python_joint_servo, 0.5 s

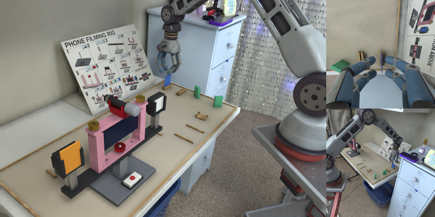R joints 64 43 86 1 52 -13, 553 -573 930, 0 1 -100, 62 -78 0, 20, tips 19 -18 146, 18 18 146, -18 18 147, -18 -18 146. Torso joints 420. Base. Camera 940 519 1429, -28 -80 -52, -96 28 7
arm.servo_j([1.125, 0.748, 1.493, 0.010, 0.906, -0.235])
arm.gripper.move(0.020)
arm.move_thumb(0.019, -0.018, 0.146)
arm.move_index(0.018, 0.018, 0.146)
arm.move_middle(-0.018, 0.018, 0.147)
arm.move_ring(-0.018, -0.018, 0.146)
torso.move(0.420)
base.move(0.000, 0.000, 0.000)

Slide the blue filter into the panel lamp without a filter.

arm.servo_j([1.141, 0.775, 1.472, 0.006, 0.896, -0.248])
arm.move_thumb(0.019, -0.018, 0.147)
arm.move_index(0.018, 0.018, 0.147)
arm.move_ring(-0.018, -0.018, 0.147)
